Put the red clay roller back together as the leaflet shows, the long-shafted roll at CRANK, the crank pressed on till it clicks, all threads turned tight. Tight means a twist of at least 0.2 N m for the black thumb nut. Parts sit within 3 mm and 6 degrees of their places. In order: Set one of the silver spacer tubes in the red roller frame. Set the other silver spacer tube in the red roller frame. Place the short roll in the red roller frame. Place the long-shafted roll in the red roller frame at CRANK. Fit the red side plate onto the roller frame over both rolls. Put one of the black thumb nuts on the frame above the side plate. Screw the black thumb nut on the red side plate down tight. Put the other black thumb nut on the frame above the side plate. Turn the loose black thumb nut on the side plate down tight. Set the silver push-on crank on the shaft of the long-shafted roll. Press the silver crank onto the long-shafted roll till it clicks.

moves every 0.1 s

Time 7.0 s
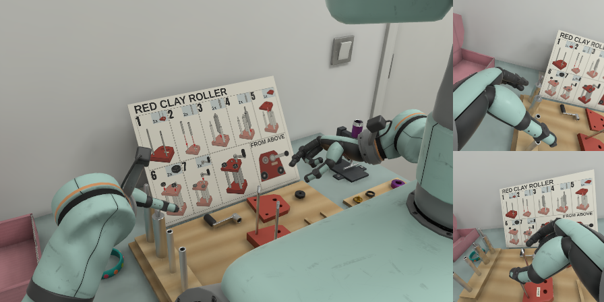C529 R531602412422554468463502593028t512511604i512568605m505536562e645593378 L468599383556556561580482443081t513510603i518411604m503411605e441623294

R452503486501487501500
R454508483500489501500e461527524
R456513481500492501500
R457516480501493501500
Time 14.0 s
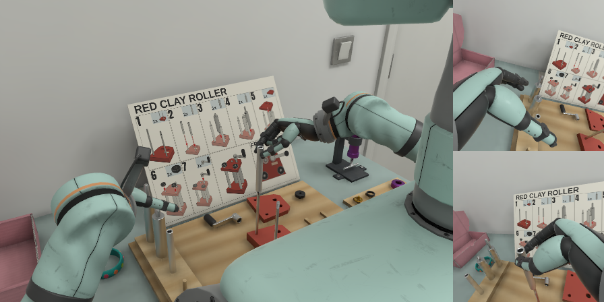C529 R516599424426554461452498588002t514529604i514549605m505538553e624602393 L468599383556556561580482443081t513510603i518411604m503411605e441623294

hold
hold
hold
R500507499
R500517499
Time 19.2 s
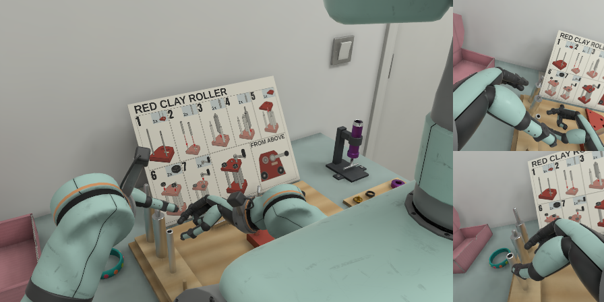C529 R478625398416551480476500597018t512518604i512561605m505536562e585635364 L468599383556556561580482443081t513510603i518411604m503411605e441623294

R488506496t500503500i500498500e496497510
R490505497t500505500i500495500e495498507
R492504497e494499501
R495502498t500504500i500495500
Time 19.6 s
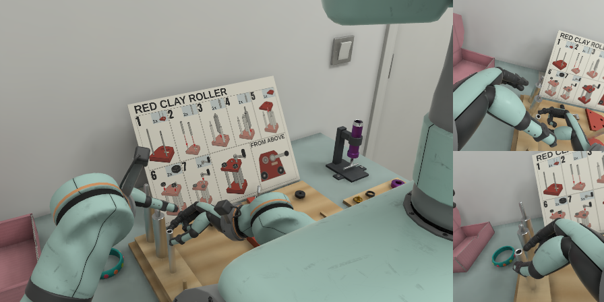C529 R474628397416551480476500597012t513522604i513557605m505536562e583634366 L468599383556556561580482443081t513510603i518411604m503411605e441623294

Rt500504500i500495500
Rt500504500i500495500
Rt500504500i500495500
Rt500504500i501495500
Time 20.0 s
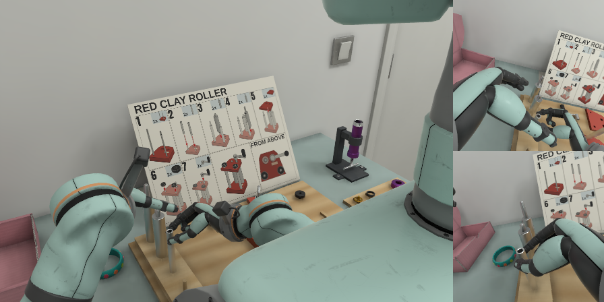C529 R474628397416551480476500597004t513527604i513551605m505536562e583634366 L468599383556556561580482443081t513510603i518411604m503411605e441623294

Rt500504500i501495500
Rt500502500
R501498499t500503499i500496499
Rt501508498i501492497m500500498
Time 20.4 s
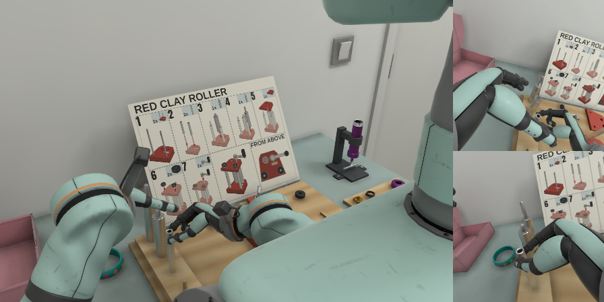C529 R474628397416551480476500597003t513527605i513549606m505536562e583634366 L468599383556556561580482443081t513510603i518411604m503411605e441623294

Rt501511496i501489495m500500497
R501497499i502490496
R501487499t501512496i502489496m500500497
R501476500m500500497e496495513
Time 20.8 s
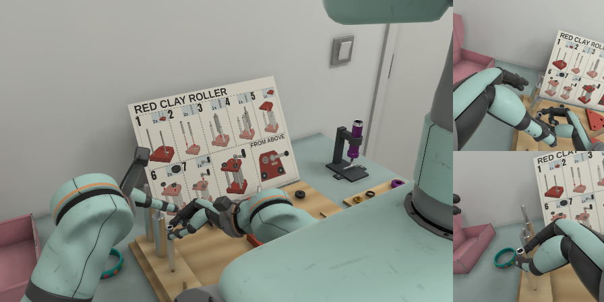C529 R474624397416551480476500597001t513528604i514548605m505537559e582634366 L468599383556556561580482443081t513510603i518411604m503411605e441623294

R504470500500499500500e497492518
R509467501500496500500
R521467502500491500500m500500497
R533468503500486500500
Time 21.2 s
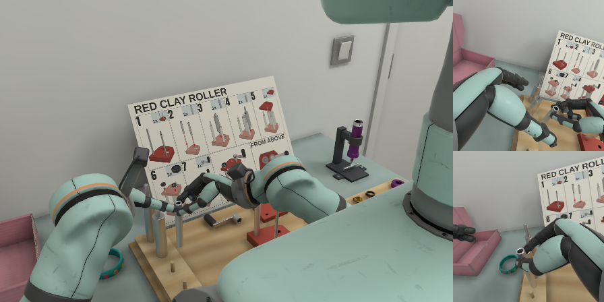C529 R480611398419551472467500594001t512528604i514548605m506537556e584630375 L468599382556556561580481443081t513510603i518411604m503411605e441623294

R540468505500482500500
R543469506500481500500t502511497m500501498
R544471508500483500500
R545475510499485500500
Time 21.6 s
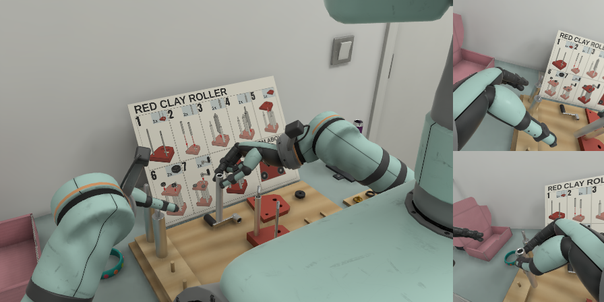C529 R499598401429552452444500583002t512528604i514548605m506538553e604616391 L468599383556556561580482443081t513510603i518411604m503411605e441623294

R546479513499488500500
R546483516500491501500e542473499
R544486517500492501500e535481493
R540491516500493500500e527485492
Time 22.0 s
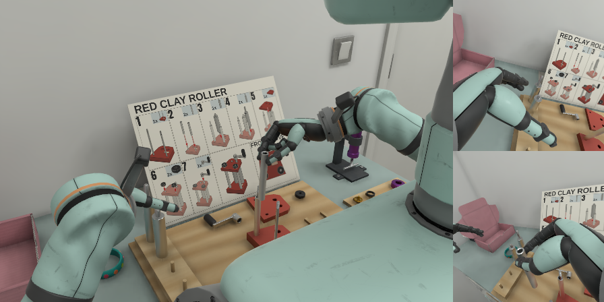C529 R519592409436551443434499575002t513528604i514548605m506538553e623604392 L468599383556556561580482443081t513510603i518411604m503411605e441623294

R528501512500495500500
R515509506
R506507502
hold
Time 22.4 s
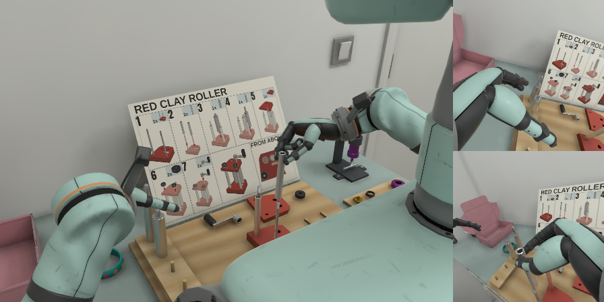C529 R525595412437551441431499573002t513528604i514548605m506538553e628603389 L468599383556556561580482443081t513510603i518411604m503411605e441623294

hold
hold
hold
hold
R499498498
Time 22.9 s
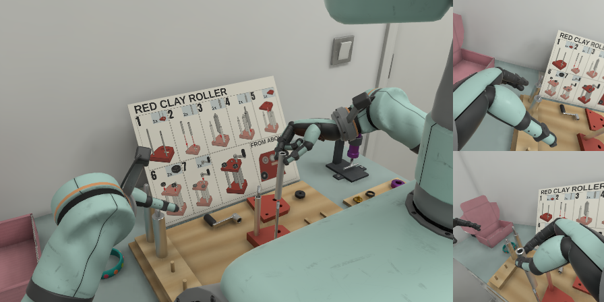C529 R525595412438551441431500573002t513528604i514548605m506538553e628603389 L468599383556556561580482443081t513510603i518411604m503411605e441623294

hold
Rt503512496i502490496
hold
hold
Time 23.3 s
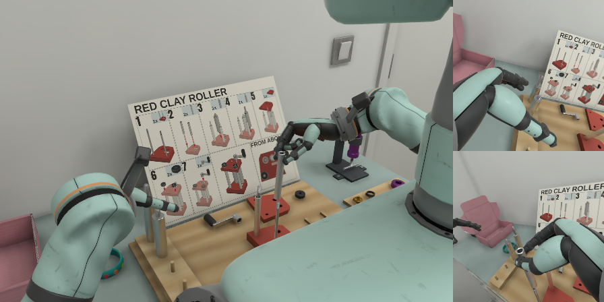C529 R525595411438551441431500573002t513529604i514548605m506538553e628603389 L468599383556556561580482443081t513510603i518411604m503411605e441623294

R500499498499500499500
R500500498
R499501498499500498500
R499503498498500498500
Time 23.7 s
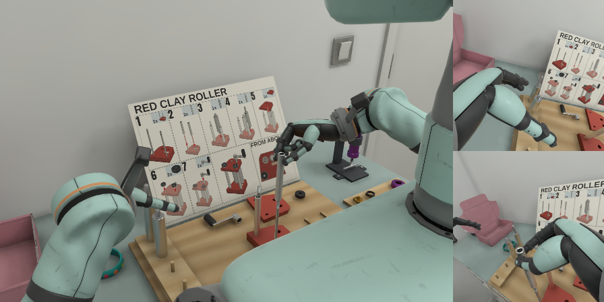C529 R524595411438552440431502573001t514529604i514548605m506538553e628602389 L468599383556556561580482443081t513510603i518411604m503411605e441623294

R500507498
R500509498
R500506498
hold
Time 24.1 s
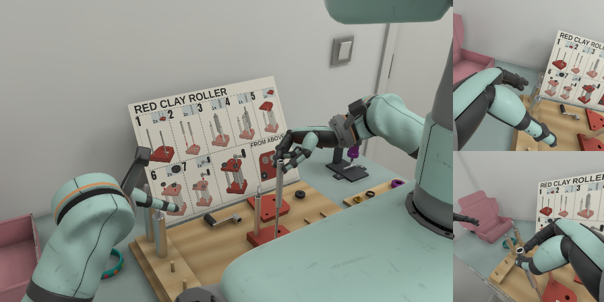C529 R524599411439551440431503573001t514529604i514548605m506538553e628604388 L468599383556556561580482443081t513510603i518411604m503411605e441623294

hold
hold
R500507499501500500500
R500517499501500501500
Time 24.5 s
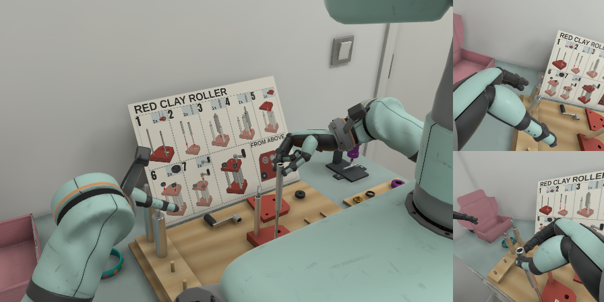C529 R524602411439552440431503573001t514529604i514548605m506538553e628605387 L468599383556556561580482443081t513510603i518411604m503411605e441623294

R500524499
R500526499e494519486
R500528499e494519485
R500529498501500500500
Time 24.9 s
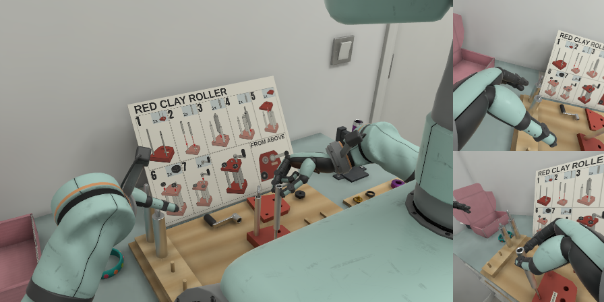C529 R524614411438551440431502573001t514529604i514548605m506538553e626612381 L468599383556556561580482443081t513510603i518411604m503411605e441623294

R500529499
R500527499
R500522499500500500500
R500517499t501508498i500492498
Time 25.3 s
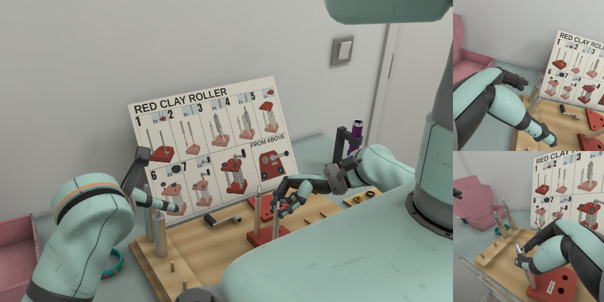C529 R524626411438551440431502572001t514529604i514549605m506538553e624618376 L468599383556556561580482443081t513510603i518411604m503411605e441623294

R500509499t500503499i500497499
R500502498t500499500i500501500
Rt500499500
Rt500498500i500502500
Rt500498500i500502500
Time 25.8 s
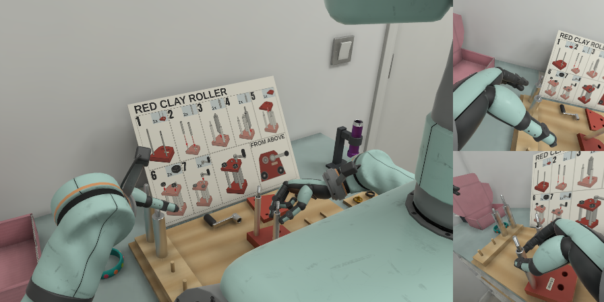C529 R525628411438551440431502572005t513527604i514551606m506538553e624619375 L468599383556556561580482443081t513510603i518411604m503411605e441623294

Rt500494500i500506500m500500501
Rt500492500i500509500m500499504
Ri499508500m500498506
Rm500499506
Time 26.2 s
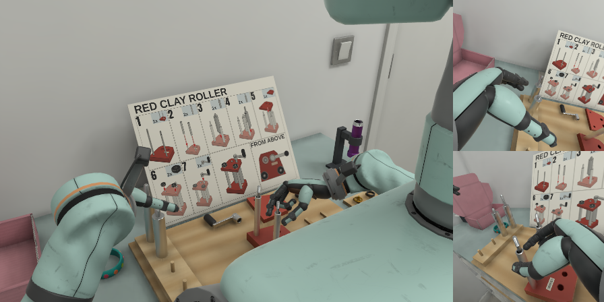C529 R525628411438551440431502572016t513519604i514559606m506536558e624619375 L468599383556556561580482443081t513510603i518411604m503411605e441623294

Rm500500505
R500498500
R503493502
R507488505m500500501
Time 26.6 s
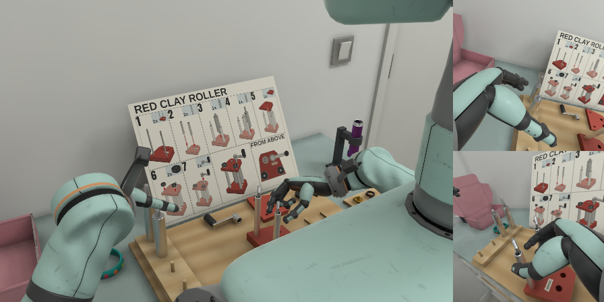C529 R525626412438551440431502573017t513519604i513560606m506536561e624618375 L468599383556556561580482443081t513510603i518411604m503411605e441623294

R510485507
R510483508
R509485507
R506489505
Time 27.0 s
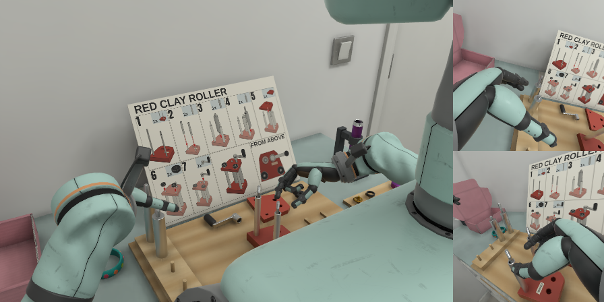C529 R529620416438551440431502573017t513518604i513561606m506536562e627614378 L468599383556556561580482443081t513510603i518411604m503411605e441623294

R503493502
hold
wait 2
Rt499498500i500503500m500500501
Rt499487501i500516499m499504511
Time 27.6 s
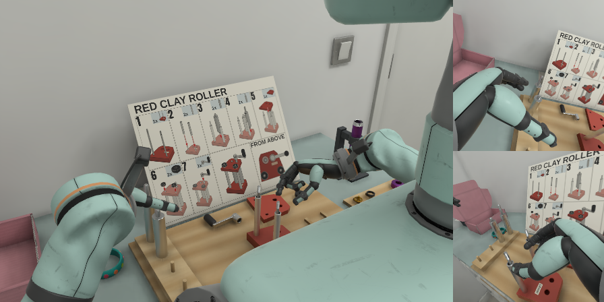C529 R530619416438551440431502572018t513518604i513561606m506536562e628613379 L468599383556556561580482443081t513510603i518411604m503411605e441623294

Rt499470498i502533494m498522529
Rt499460490i504540488m498555532
Rt500464485i505534485m499567517
Rt500477487m500551502
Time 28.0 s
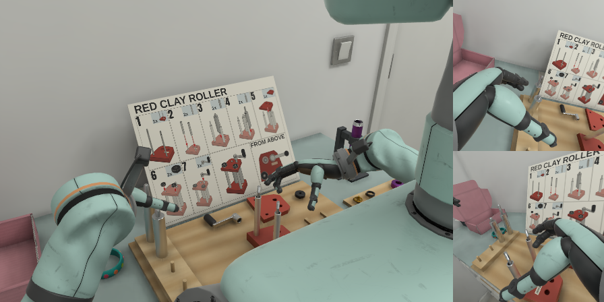C529 R530619416438551440431502572081t512480598i516601596m503583598e628613379 L468599383556556561580482443081t513510603i518411604m503411605e441623294

Rt501490492
Rt501496495m500511495
hold
R503495501500502500500t500505505i500494505m500495505 L503495501
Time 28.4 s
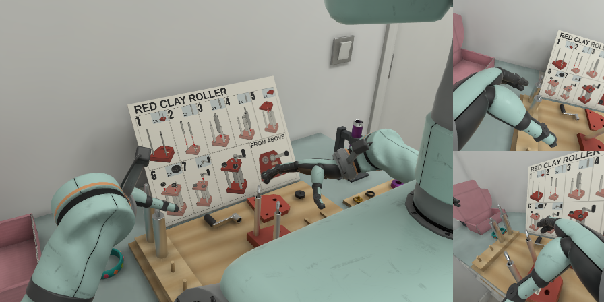C529 R530619416438551440431502572081t513469589i518610590m503610591e628613379 L468599383556556561580482443081t513510603i518411604m503411605e441623294

R507489505500506500500t500511509i500489509m500489509e504499497 L509487506501502501500
R504485508500510501500t500511509i500488509m500488509 L510476509502504503500
R495483509500513502500t500508505i500487508m500487508 L507465510503506504500
R480486505500515502500i500486507m500487506 L497460505504507504500
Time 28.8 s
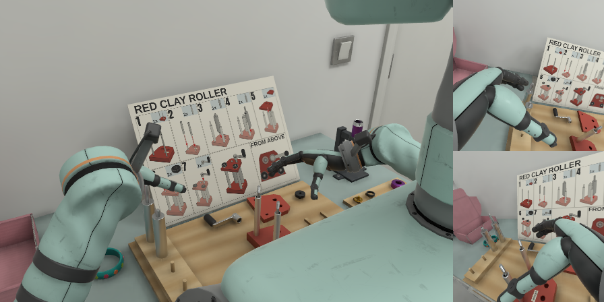C529 R530614420430550449442501581081t513480598i518597600m503597601e629612378 L472589387557556559577486438081t513510603i518411604m503411605e438618304

R464492499500515501500t500504502i500488506m500487504 L482460497504507503500
R455495494500514501500t500505503i500490504m500488502e466522504 L471462491504507503500
R452497492500514502500t500507503i500491501m500489500 L468464488504507503500
R451499492500514502500t500507503i500489500m500488500 L469465487504506503500
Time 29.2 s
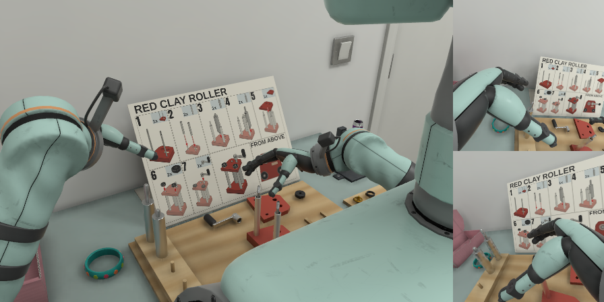C529 R512612420419548466461501592081t513486602i518583606m503582605e616621379 L461573384561556556571494430081t513510603i518411604m503410605e427607305

R452500492501513501500t500510503i500489500m500488500 L471467489503505503500e483481495
R454503490501512501500t500510502i500488500m500488500 L476472491502505503500e489485497
R456509489500512501500t500509501i500494500m500495500 L483479494502504502500e492489497
R459515487500510501500t500510500i500496500m500496500 L491487496502502501500e495494498
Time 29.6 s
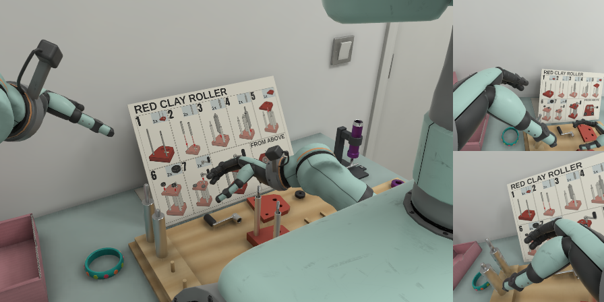C529 R491614416413546481479500598059t513497605i518570605m503568605e592631372 L451561380562557553565499424081t513510603i518411604m503410605e421599303

R462519485500508500500t500511500i500496500m500498500e467509483 L497494497e498499500
R470518486500507500500t500512500e482502495
R480514490t500504500i500496500m500498500e491499500
R489509494500502500500t501516499i500488498m500493499e495499502
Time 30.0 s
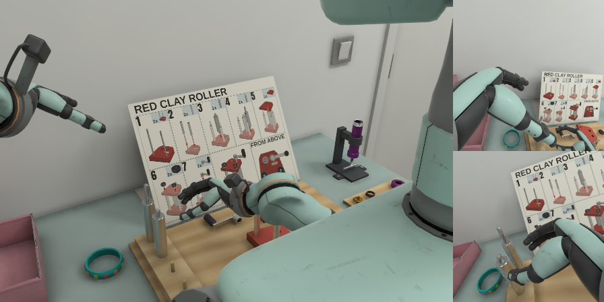C529 R478622410412546490488500599044t513509605i518566605m504566605e583633368 L449560379562557554565500424081t513510603i518411604m503410605e421599302

R496503496t500503500i500501500m500499500e498500501
Rt500509499i500497500m500498500e500500501
Rt499497500i500506501m500504501
hold
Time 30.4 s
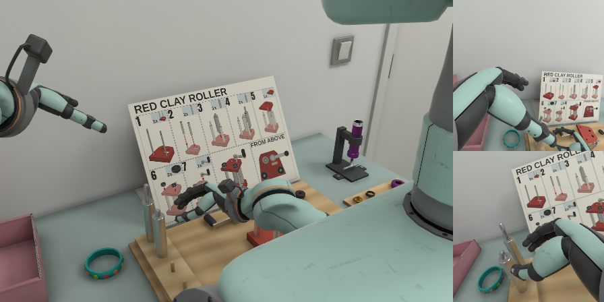C529 R476623410412546490489500599034t513517604i518562605m504564605e582633368 L449560379562557554565500424081t513510603i518411604m503410605e421599302

Rm500502500
hold
R502499501 L503498499
hold
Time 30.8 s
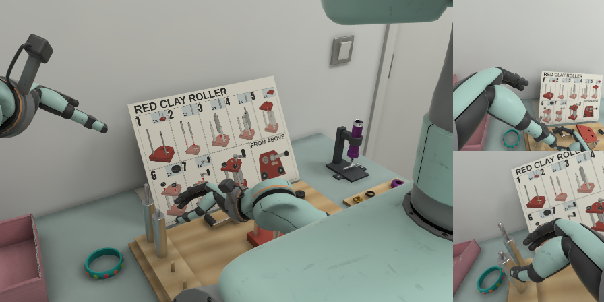C529 R477623410412546490489500599040t513513604i518566606m504566605e582633368 L450560379562557554565500424081t513510603i518411604m503410605e421598302

hold
hold
R493503498e497498505
R485507498e493496509
R484508498e491496507 L501498500
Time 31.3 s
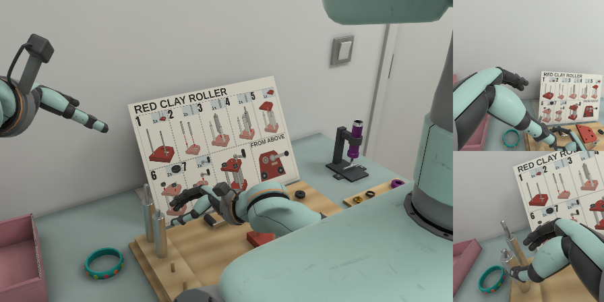C529 R473625409412546490489500599040t513513604i518566606m504566605e581632370 L450560379562557554565500424081t513510603i518411604m503410605e421598302

R485507498t500503500i500496500m500497500e492496507
R488505498t500506500i500494500m500495500e493496508
R490504499m500495500e494497507
R495502499t500505500i500494500m500495500e496498504
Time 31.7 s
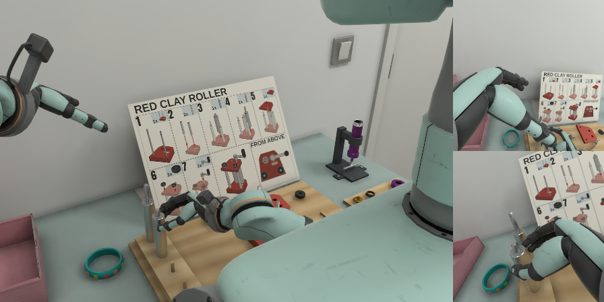C529 R467629409412546490489500599031t513518604i518561606m504562605e577631373 L450560379562557554565500424081t513510603i518411604m503410605e421598303

Rt500504500i500494500m500495500e499499501
R501498499t500504500i500494500m500495500
Rt500504500i500494500m500495500
Rt500499500i500498500m500495500
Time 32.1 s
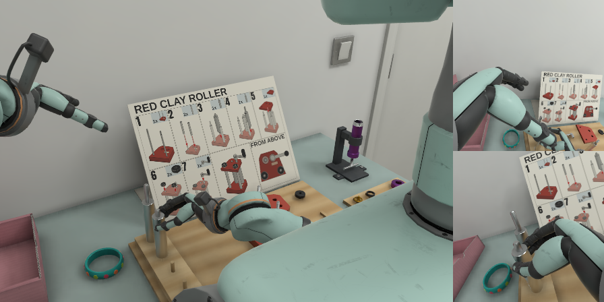C529 R466629409412546490489500599022t513521605i518555606m504556605e577630373 L450560379562557554565500424081t513510603i518411604m503410605e421598302

Rt500499500m500497500
Rt501508498i500493498m500499499
Rt502517496i499490497m500498499
R501497499t502522493i499487495m500496497
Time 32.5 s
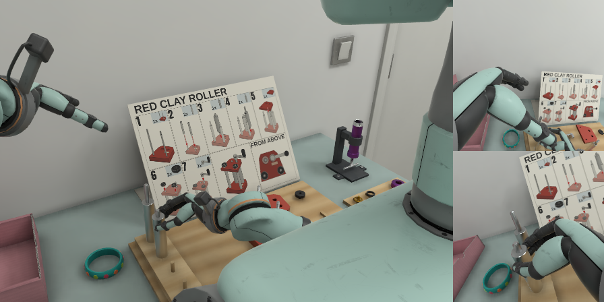C529 R466629409412546490489500599020t513521604i518553606m504555605e577630373 L450560379562557554565500424081t513510603i518411604m503410605e421598302

R501487500t502520494i499487495m500495498
R503476501t502520494i499486495m500494498
R513472504e505495510
R525471508e515495513
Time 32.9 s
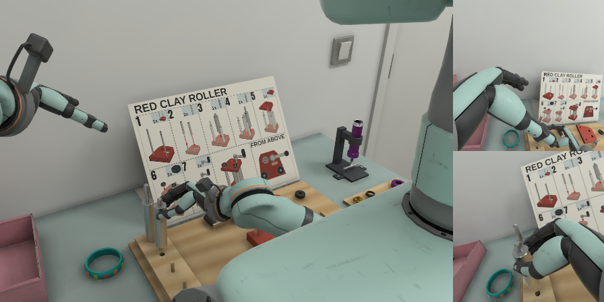C529 R469621410412546490489500599019t512522604i517553605m503555605e577629375 L450560379562557554565500424081t513510603i518411604m503410605e421598302

R534470512e523494515
R539471514500500501500e528492516
R541471515e531489516
R542471516e532487516
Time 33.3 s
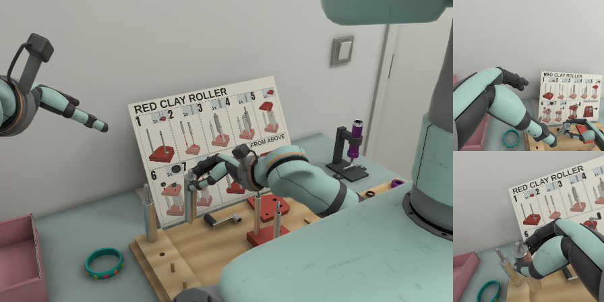C529 R484609416412546491490500599019t512522604i517553605m503554605e589626382 L450560379562557554565500424081t513510603i518411604m503410605e421598302

R541472515e533485515
R541472515e533482514
R541471515e534479513
R541471516e536477512
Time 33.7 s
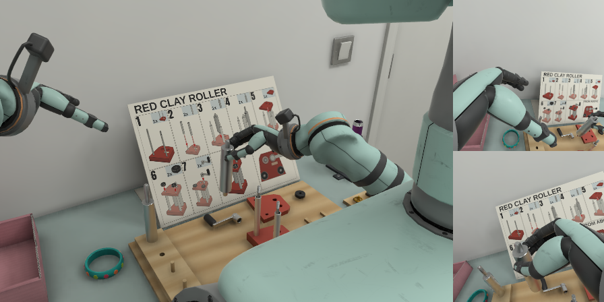C529 R502597424412546491489500599019t511522604i517553605m503554605e604618389 L450560379562557554565500424081t513510603i518411604m503410605e421598302

R542472516
R542476515
R541492511
R538511507
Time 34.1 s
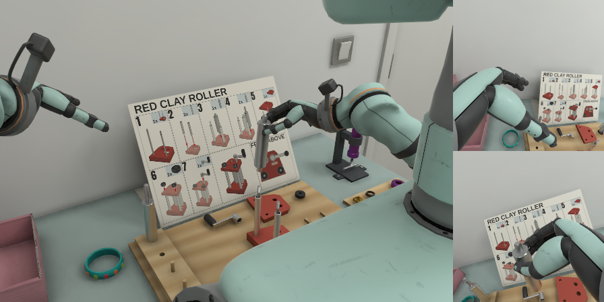C529 R520589431412546490489500599019t511522604i517553605m503554605e620609389 L450560380562557554565500424081t513510603i518411604m503410605e421598302

R528529501
R517542496
R513547494
R511546493
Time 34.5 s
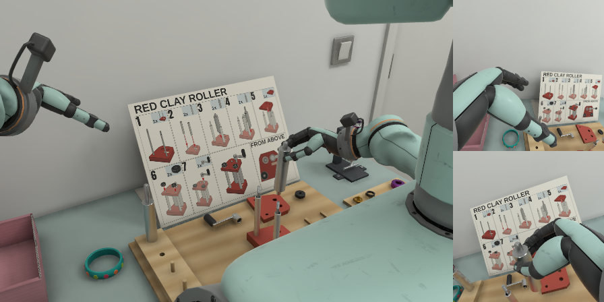C529 R530606431411546490489500599019t511522604i517553605m503554605e629615375 L450560380562557554565500424081t513510603i518411604m503410605e421598302

R506539493
R500531492
R494522492
R491514492
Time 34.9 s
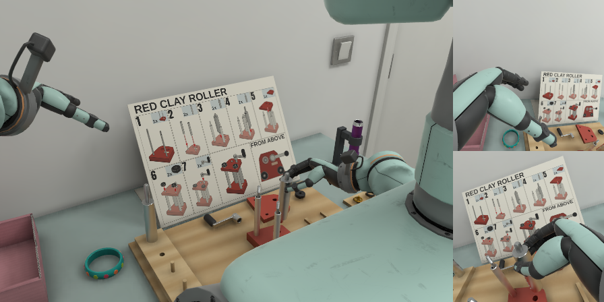C529 R530621428412546490489500599019t511522604i517553605m503554605e629620366 L450560380562557554565500424081t513510603i518411604m503410605e421598303

R494506494
hold
Rt504520494
R501498499
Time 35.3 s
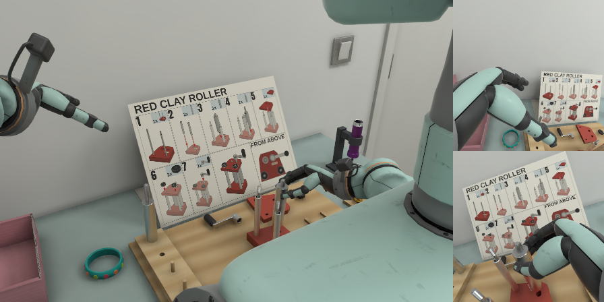C529 R529623427412546490489500599019t512522604i517553605m503554605e627622364 L450560380562557554565500424081t513510603i518411604m503410605e421598303

hold
R500498498499500498500
R499498498499500497500
R499500498499500497500
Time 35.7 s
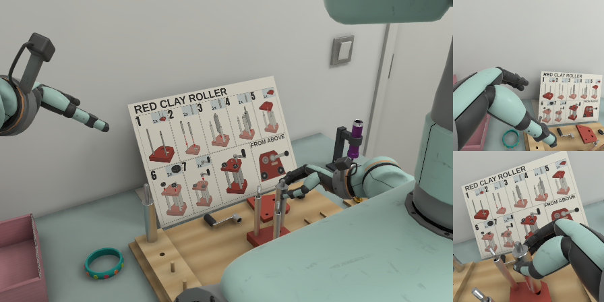C529 R529623427413548490489501599019t512522604i517553605m503554605e627622365 L450560380562557554565500424081t513510603i518411604m503410605e421598303

R500502498499500498500
R500503498
R500503498500500499500
R500503499
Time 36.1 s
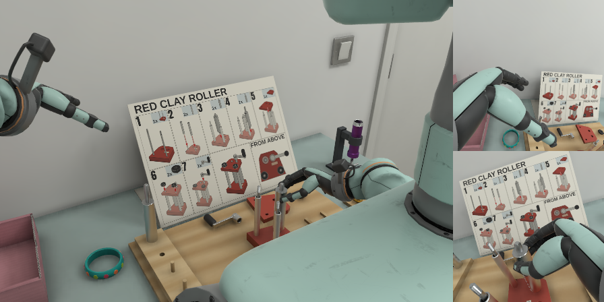C529 R528625426414550490489503599019t512522604i517553605m503554605e627622365 L450560380562557554565500424081t513510603i518411604m503410605e421598303

R500504499
R501504499
R501503499
hold
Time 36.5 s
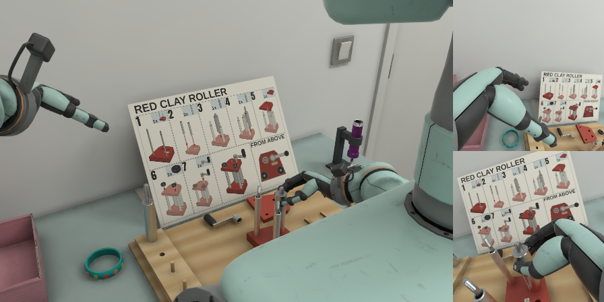C529 R528628427414550490489502599019t512522604i517553605m503554605e627623364 L450560380562557554565500424081t513510603i518411604m503410605e421598303

hold
hold
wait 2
R499498498
hold
